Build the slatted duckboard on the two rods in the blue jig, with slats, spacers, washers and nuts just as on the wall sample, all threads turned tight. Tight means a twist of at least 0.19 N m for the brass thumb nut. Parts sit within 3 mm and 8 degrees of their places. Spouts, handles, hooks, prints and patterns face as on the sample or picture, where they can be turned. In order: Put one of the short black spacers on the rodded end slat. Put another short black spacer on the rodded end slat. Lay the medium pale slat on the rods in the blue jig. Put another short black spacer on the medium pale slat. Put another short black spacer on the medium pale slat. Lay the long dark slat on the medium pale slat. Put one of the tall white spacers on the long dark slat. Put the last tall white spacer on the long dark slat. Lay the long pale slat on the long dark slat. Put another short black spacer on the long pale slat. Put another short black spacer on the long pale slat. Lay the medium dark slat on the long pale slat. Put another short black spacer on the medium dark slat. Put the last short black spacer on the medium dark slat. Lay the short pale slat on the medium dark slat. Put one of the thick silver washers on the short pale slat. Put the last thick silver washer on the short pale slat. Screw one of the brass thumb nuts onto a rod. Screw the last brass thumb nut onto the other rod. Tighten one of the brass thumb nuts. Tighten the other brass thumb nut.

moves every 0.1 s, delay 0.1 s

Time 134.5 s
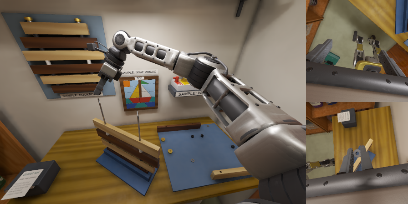C528 R445543347442580484473500596016e542519331 L420536258500600500585500553110e388507200 E468529

R499509501
hold
R500501500500500499500
Re500495499
hold
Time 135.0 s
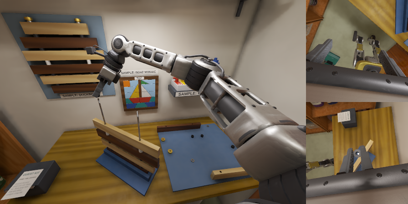C528 R445546347442580484473500596016e541520331 L420536258500600500585500553110e388507199 E468529

R501499500
R501500500
R500504500
R500508500
R500510500
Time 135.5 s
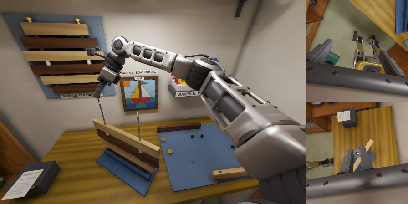C528 R445548347442580484473500596016e542521331 L420536258500600500585500553110e388508199 E468529

R500511500
R500512500
R500511500
R500510501
R500509501
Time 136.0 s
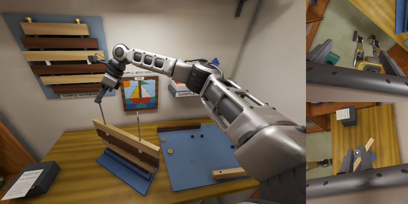C528 R445553347442580484473500596016e543524332 L420536258500600500585500553110e388508199 E468529

R500505500
hold
hold
R500506500
R500514500
R500526500
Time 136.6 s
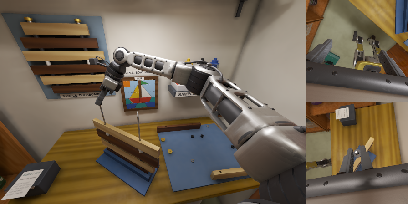C528 R445556347442580484473500596016e543526332 L420536258500600500585500553110e388508199 E468529

R500535500
R500540500e503517502
R500540500e503514501
R501534501
R501526500
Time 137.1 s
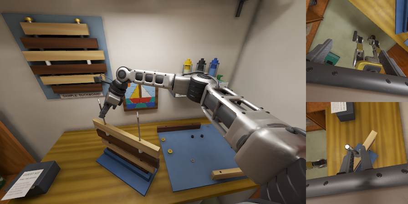C528 R445575347442580484473500596016e545534333 L420536258500600500585500553110e388507199 E468529

R500517500
R500511500
R500505500
hold
hold
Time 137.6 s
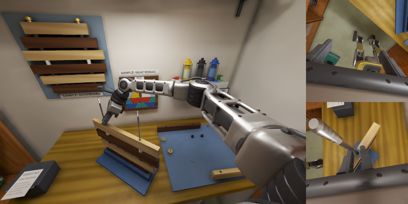C528 R445582347442580484473500596016e545537333 L420536258500600500585500553110e388507199 E468529

R500500500500500500515
hold
hold
hold
R501499500
R508497502
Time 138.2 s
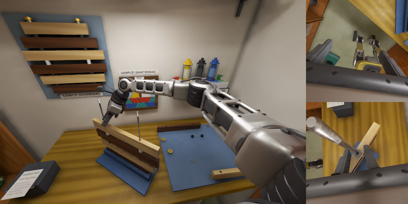C528 R445582347442580484473500596031e545537333 L420536258500600500585500553110e388507199 E468529

R517495505
R531495509500501500500
R543497512500503500500e540498499
R550505514500506500500e546499496
R550513514500508500500e546503492
